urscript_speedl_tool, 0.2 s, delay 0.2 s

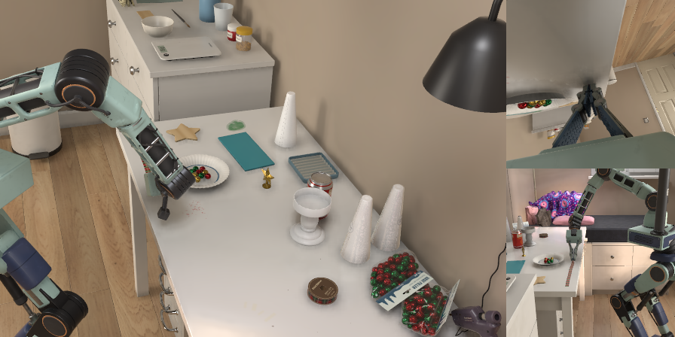R -210 974 1353, -30 58 76, -93 0 -37, 1. Camera 995, 4 56 83, 100 -6 0

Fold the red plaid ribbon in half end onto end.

speedl(in_tool([-0.061, -0.002, -0.009, -0.01, 0.04, 0.01]), a=5)
rq_move(255)
